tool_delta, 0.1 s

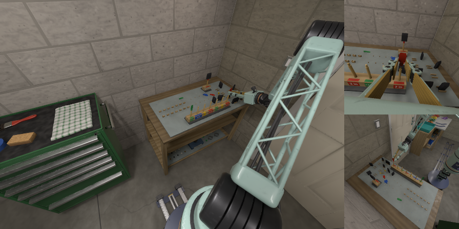R 542 679 976, -43 38 82, 89 4 45, 26. Base. Camera 860, 0 70 72, 100 0 0

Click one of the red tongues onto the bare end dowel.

R495499503503505495474 B500500500
